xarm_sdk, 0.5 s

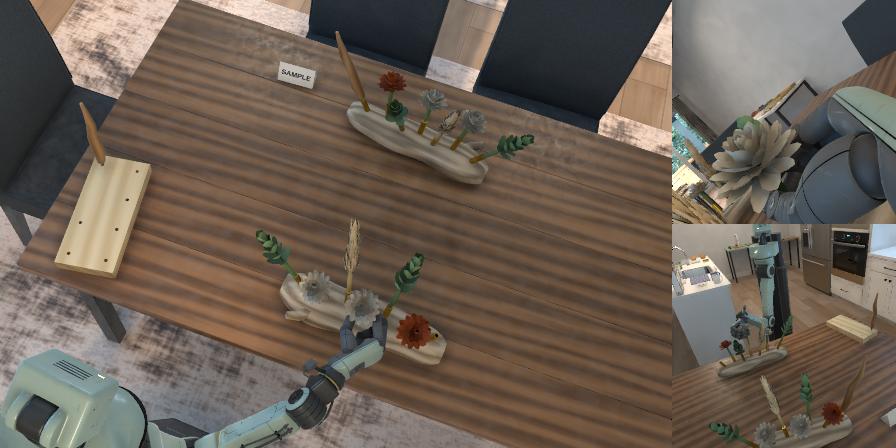R 666 -30 197, 64 76 -12, 77 -63 13, 5, tips 20 42 148, 31 65 149, 9 68 150, -13 51 67. Camera 146 -364 1746, 35 31 -89, 78 -62 9
arm.set_servo_cartesian([665.5, -30.2, 196.6, 133.5, -79.8, 96.9])
arm.set_gripper_position(41)
arm.move_thumb(19.5, 41.8, 148.2)
arm.move_index(30.7, 65.1, 149.3)
arm.move_middle(8.8, 67.7, 149.7)
arm.move_ring(-13.3, 51.5, 67.2)

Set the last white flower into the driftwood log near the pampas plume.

arm.set_servo_cartesian([671.1, -34.8, 167.7, 134.0, -80.8, 95.5])
arm.set_gripper_position(0)
arm.move_thumb(20.3, 54.2, 144.6)
arm.move_index(29.6, 60.4, 147.6)
arm.move_middle(7.5, 61.3, 147.0)
arm.move_ring(-13.3, 50.6, 67.7)
